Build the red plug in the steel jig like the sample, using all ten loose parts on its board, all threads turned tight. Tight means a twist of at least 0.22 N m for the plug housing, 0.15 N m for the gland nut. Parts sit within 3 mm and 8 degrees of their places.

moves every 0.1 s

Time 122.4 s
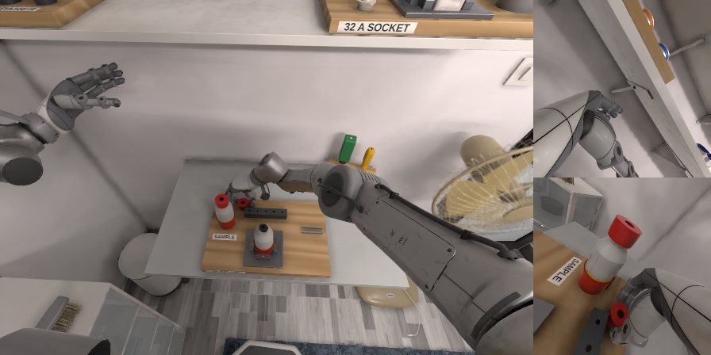C550 R475690380500600499402500519048t513519634i525583635m506582635r489543571e539593317 L414568373593490534534503406104t509510633i525388635m507387635r489387631e364510279

Rt501504500i500495500m500495500
R501499498t501504500i500496500m500495500
Rt501504500i500496500m500495500
Rt500499500i500495500m501500500
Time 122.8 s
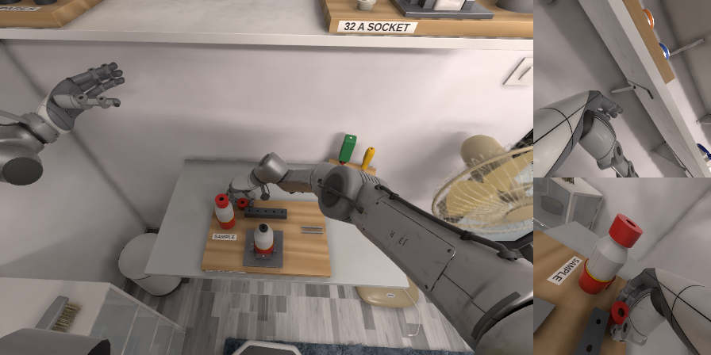C550 R475691380500600500402500519038t514523634i525577635m506577636r489543571e539593317 L414567373593490534534503406104t509510633i525388635m507387635r489387631e364510279

Rt500503500i500499500m500499500
Rt501511498i500497499m500496498r500501498
R502499498t502519496i499494498m500492497r500500497
Rt501513497i499495499m500494498r500500497
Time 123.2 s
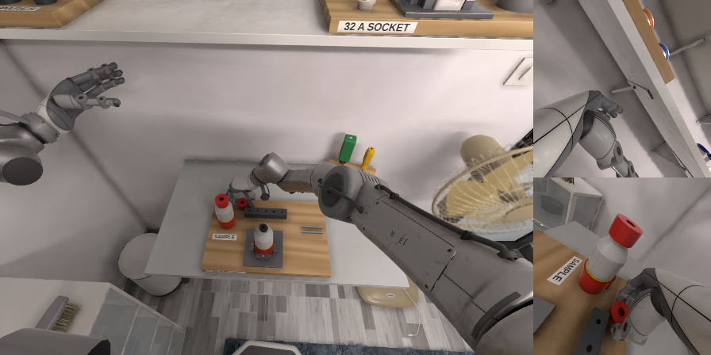C550 R475691380500600500402500519036t514525634i526576635m507576635r489544569e540593318 L414567373593490534534503406104t509510633i525388635m507387635r489387631e364510279

Rt501513497i499493499m500493498r500500497
R501499497t501514497r500500497
Rt501514497m500492498r500500497
Rt501514497i499492498r500501497
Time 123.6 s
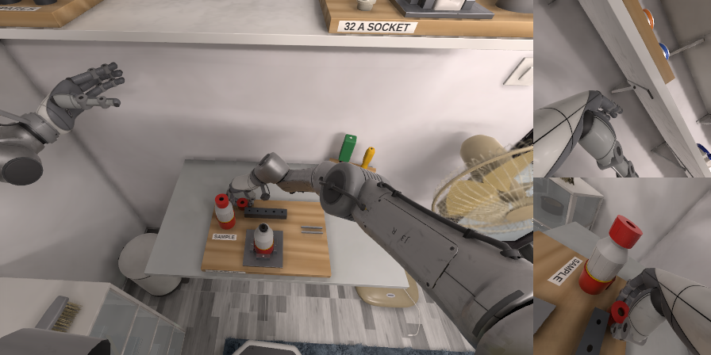C550 R475690380500600500402500519035t514525634i526576635m507576635r489543565e540592318 L414567373593490534534503406104t509510633i525388635m507387635r489387631e364510279

R502495498t501515497r500501497
R502485498500498500500t501515497r500501497e509482510
R502470497500495500500t501516497r500501498e516470517
R503456495500490500500t501517496i499492498m499491497r500501498e522460519
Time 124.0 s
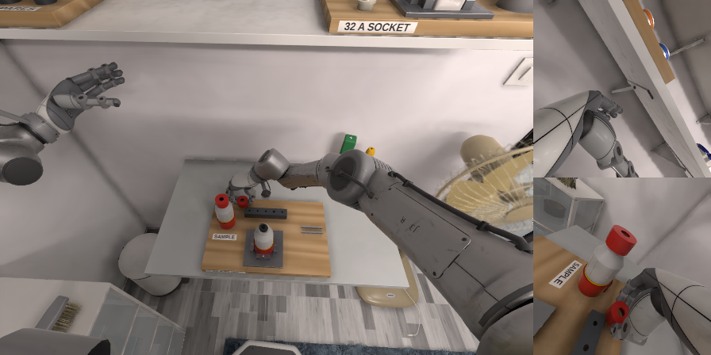C550 R475686380500600500402500517035t514525634i526576635m507576635r489545562e544585322 L414567373593490534534503406104t509510633i525388635m507387635r489387631e364510279

R505446491500487501500t501519495i499491498r500502499e526455520
R507443485499485501500t501519495e527453517
R511444479499485500500t501519495e527449514
R514448473499485500500t501519495
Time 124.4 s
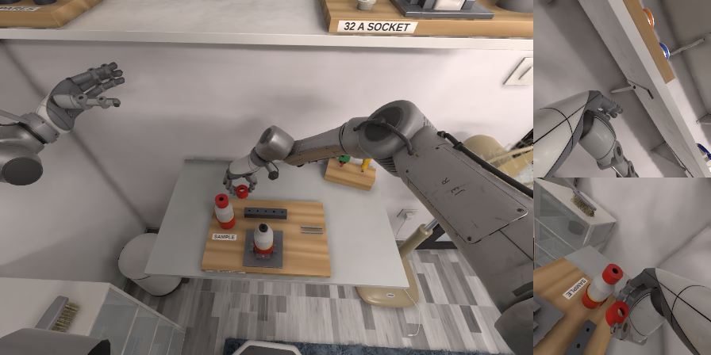C550 R477665376500600501400500499035t514525634i526576635m506576635r489547560e556565330 L414567373594490534534503406104t509510633i525388635m507387635r489387631e364510279

R517454466499485500500t501518495
R519461459498484500500t501518495
R522469453498484500500t501518495
R525479449498484500500t501518496
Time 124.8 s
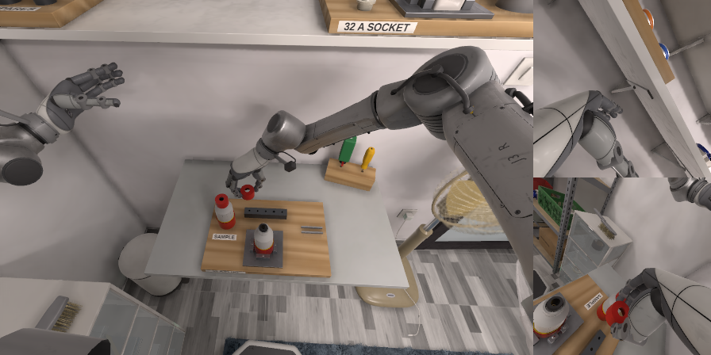C550 R484646360500600501403500476035t514525634i526576635m506575635r489547560e569547331 L414568373594490534534503406104t509510633i525388635m507387635r489387631e364510279

R526491448499485500500t501518496
R525503449499485499500t501518496
R520513458498487499500t501519496
R514520471498490499500t501519496
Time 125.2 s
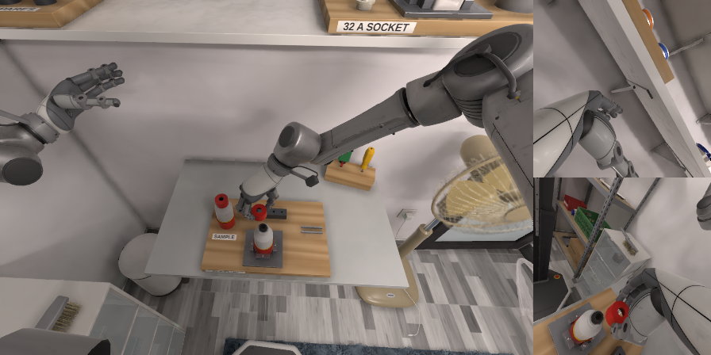C550 R493644343500600501409500458035t514525634i526576635m506575635r489547560e578542330 L414567373594490534534503406104t509510633i525388635m507387635r489387631e363510279

R508519485499487500500t501519496
R504511494499478500500t501518495
R501504498499466500500t501518495
R500501499500455499500t501519495
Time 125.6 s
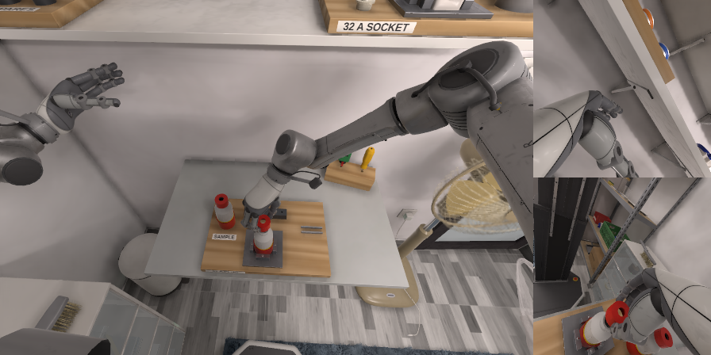C550 R495650337500600500422500437035t514525634i526576635m506575635r489547560e573547331 L414568373593490534534503406104t509510633i525388635m507387635r489387631e363510279

R500501498500448499500t500518496
R500500499500446499500t500518496
R501500499500446499500t500518496e450509500
R501500499500446499500t500519496
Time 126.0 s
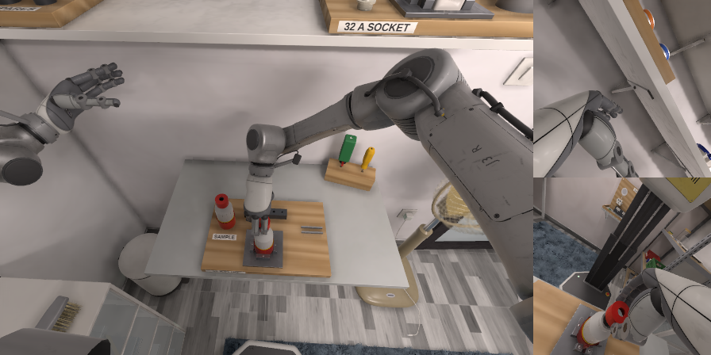C550 R495650337499600500492500400035t514525634i526576635m506575635r489547560e555550332 L414568373593490534535503406104t509510633i525388635m507387635r489387631e364510279

R502501498500446499500t500519496
R501500498501445499500t500519496e457498495
R501500499501446499500t500519495
R501500499501446499500t500519495
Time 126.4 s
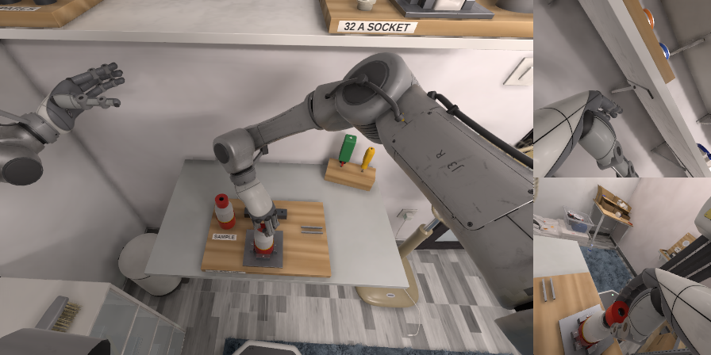C550 R496650337499600500563501422035t514525634i526576635m506575635r489547560e539550330 L414567373593490534534503406104t509510633i525388635m507387635r489387631e364510279

R501500499501450499500t500518495
R501500499501458499500t500518496
R501500499500471499500t500518496
R501500499500486499500t500518496
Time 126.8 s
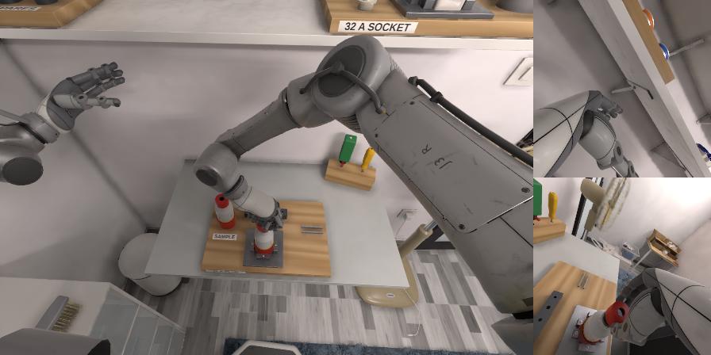C550 R496650337500600500596500471035t514525634i526576635m506575635r489547560e531544328 L414567373594490534534503406104t509510633i525388635m507387635r489387631e364510279

Rt500519496
Rt500519496m501491498
Rt500519496
Rt500519495
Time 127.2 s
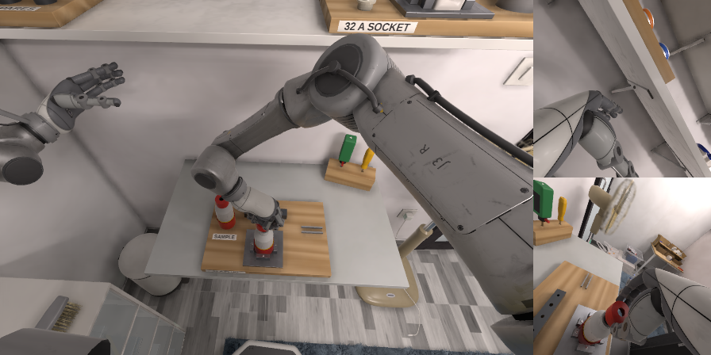C550 R496650337500600500596500474035t514525634i526576635m507576636r489547560e529543327 L414567373594490534534503406104t509510633i525388635m507387635r489387631e364510279

Rt500519495
R501501499t500519495m499491497
Rt500518495
Rt500518495
Rt500518495
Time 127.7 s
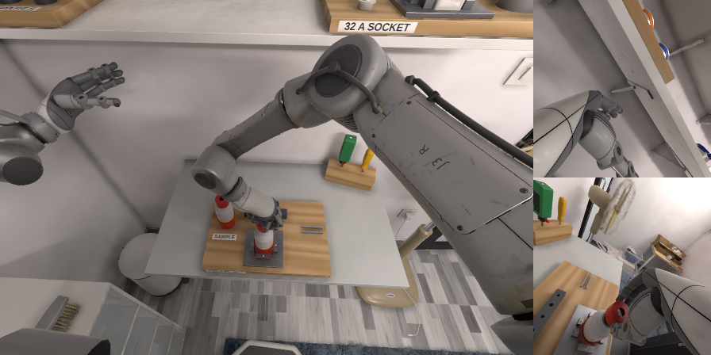C550 R496650337500600500596500474035t514525634i526576635m507576636r489547560e529544327 L414567373593490534534503406104t509510633i525388635m507387635r489387631e364510279

Rt500518496
R501502499t500518496
R501506500t500518496
R502511500t500519496e501513501
R502512500t500519496e503515501
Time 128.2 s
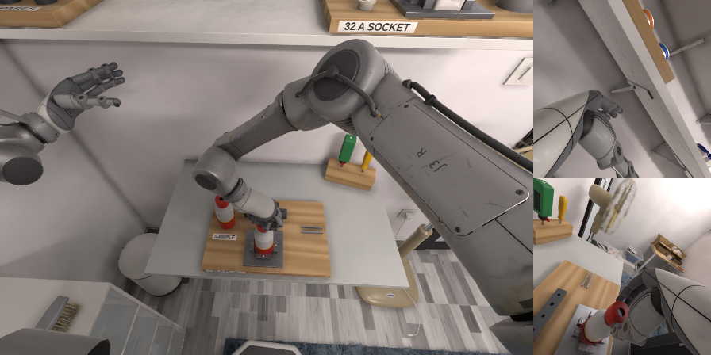C550 R496652338500600500596500474035t514525634i526576635m507575635r489547560e530546327 L414567373593490534534503406104t509510633i525388635m507387635r489387631e364510279

R502512500t500519496e504516501
R501510500t500518495
R501509499t500518495
Rt500519495
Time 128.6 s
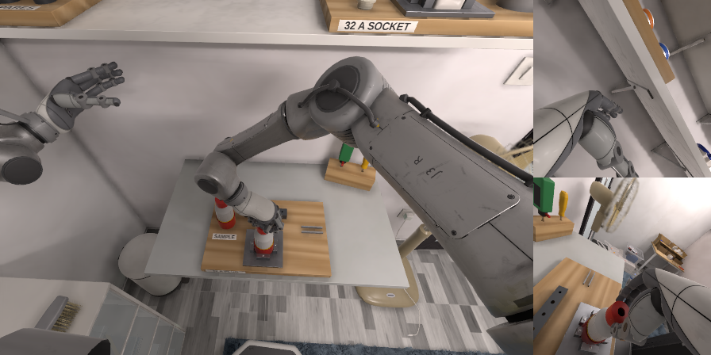C550 R496656338500600500596500474035t514525634i526576635m507576635r489547560e531551327 L414567373593490534534503406104t509510633i525388635m507387635r489387631e364510279

Rt500518496
Rt500518496
R501501499t500518496
Rt500519496
Rt500519496
R501501499501508500500t500519495
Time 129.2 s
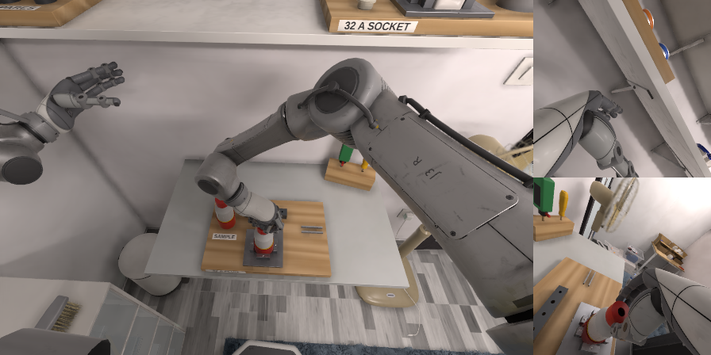C550 R496656338500600500596500474035t514525634i526576635m507575635r489547560e531551328 L414567373593490534534503406104t509510633i525388635m507387635r489387631e364510279

R501501499501522500500t500519495
R501501499500538501500t500519495
R501501500500551501500t500518495
R502501500500559501500t500518495i498490498
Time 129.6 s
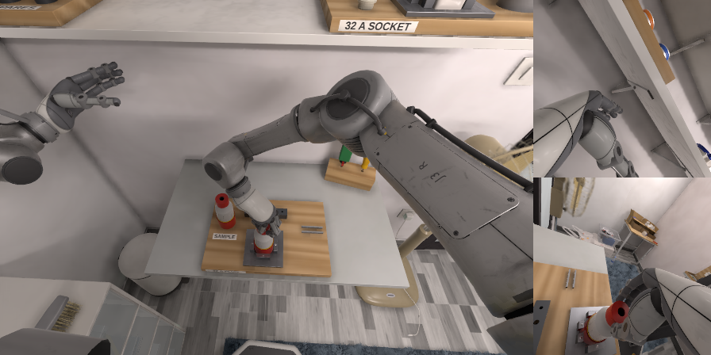C550 R496656338500600501574500432035t514525634i526576635m507576635r489547560e537557329 L414567374593490534534503406104t509510633i525388635m507387635r489387631e364510279

R502501499500562501500t500518496
R502502499500562501500t500518496
R501502499500562501500t500518496e552507502
R502501500500562501500t500519496i499491498
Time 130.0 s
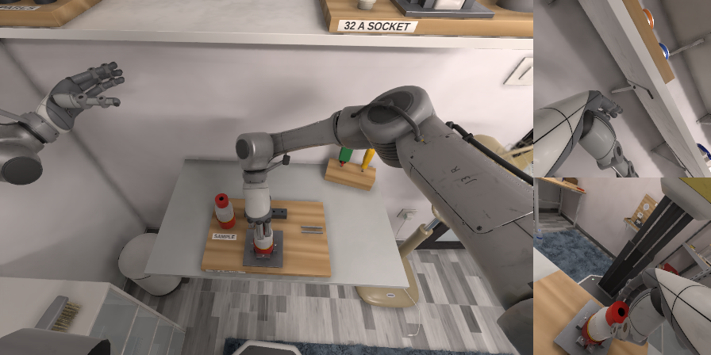C550 R496656338501600500496500400035t514525634i525576635m507575635r489547560e556563330 L414567373593490534534503406104t509510633i525388635m507387635r489387631e364510279

R502501500500562501500t500519496
R502502500500562501500t500519496
R502502499500563501500t499518495
R502502499501563501500t499518495
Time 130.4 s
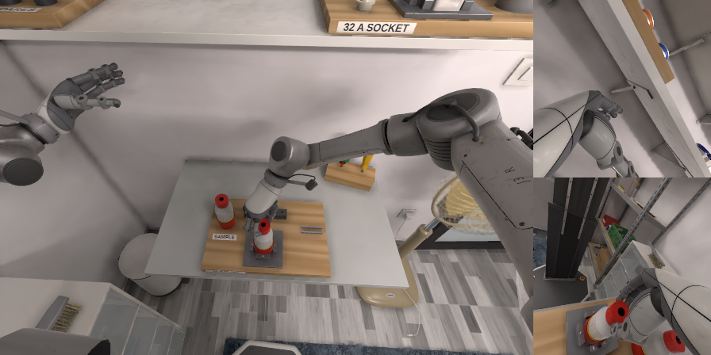C550 R495657338501600500428501431035t514525634i526576635m507576635r489547560e579562328 L414568373594490534534503406104t509510633i525388635m507387635r489387631e364510279

R501502499501563501500t499518495
R500501498501562501500t499518496i498490498
R499501497500562501500t499518496
R499500498501562502500t499519496e452448511
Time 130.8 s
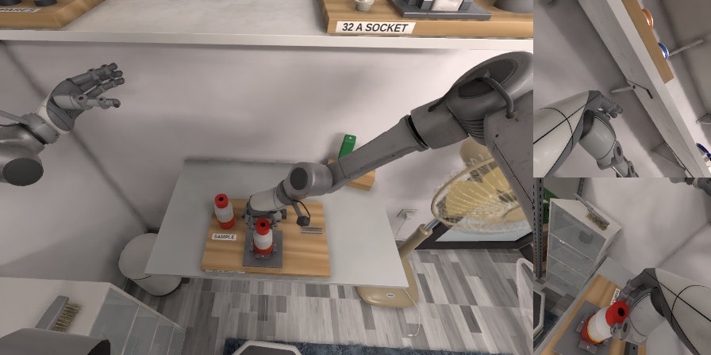C550 R495657338500600498403501522035t514524634i525575635m507575635r489547560e579546330 L414568374594490534534503406104t509510633i525388635m507387635r489387631e363510280

R500500500501562501500t499519496i499491498e462475507
R504501500502562499500t499519496e486512503
R506502498501562498500t499520495e491532502
R506503496501562498500t499520495e480533502
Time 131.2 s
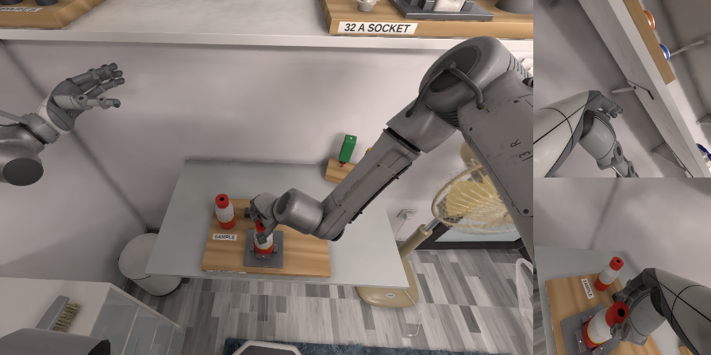C550 R495657339498600499445500584035t514524634i525575635m507575635r489547560e572547331 L414568373593490534534503406104t509510633i525388635m507387635r489387631e364510279

R503502497501562498500t499520495e468529502
R500502497501557498500t499520495e465527500
R500502497501548498500t499520495
R501501497501533498500t499510498i499496499m500496499e482514499
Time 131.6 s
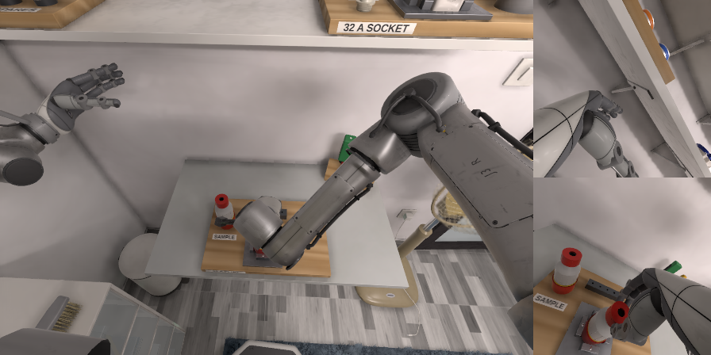C550 R496657339499600500532501595035t514524634i525575635m507575635r489547560e561559331 L414568374593490534534503406104t509510633i525388635m507387635r489387631e364510280

Rt500501500i500500501m500499500
R501500498501504499500t500499500i500501500m500501500
hold
R501500499500492500500t500500499i500501500m500501500
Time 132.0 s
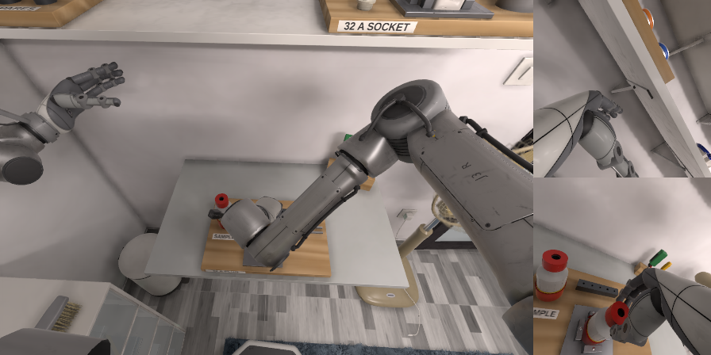C550 R496657338500600500545500589039t514522634i525577636m507576635r489547560e557561331 L414567374594490534534503406104t509510633i525388635m507387635r489387631e364510279

R501500499500478500500t500499500i500501500m500501500
R501500499500462500500t499496500i500505500m500505500e520478502
R501501499500449500500t499493500i500507500m500507500r500498505e526472501
R501500499500441501500t499496500m500506500r500497507e532468500
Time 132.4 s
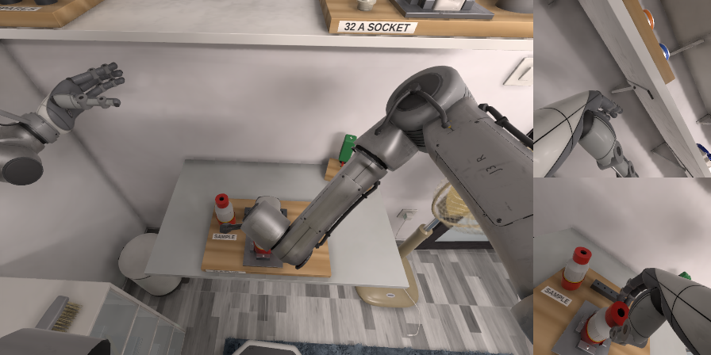C550 R496657339501600500499500600047t513518634i525582636m507581635r489546562e564554331 L414568374593490534534503406104t509510633i525388635m507387635r489387631e364510279

R502500498499438501500t500499500r500497507e544479496 Le501500500
R502501498499437501500r500499505
R502499500500437501500r500500504
R502501499500437501500
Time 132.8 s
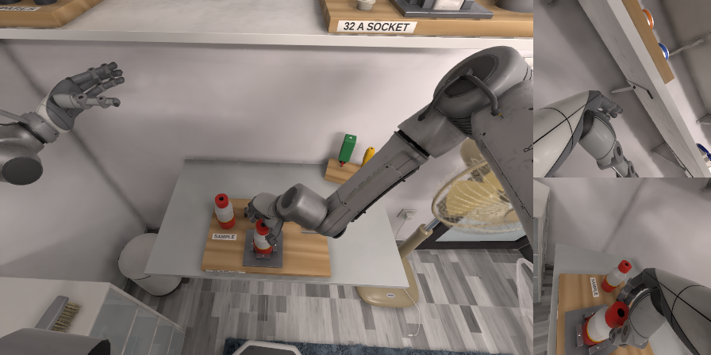C550 R495657338501600500423500564051t513517634i525584636m507584635r489543570e579548330 L414567373594490534534503406104t509510633i525388635m507387635r489387631e364510279

R501500499499437501500
R502500499499437501500
R502500499499437500500e494518501
R502501499499438500500
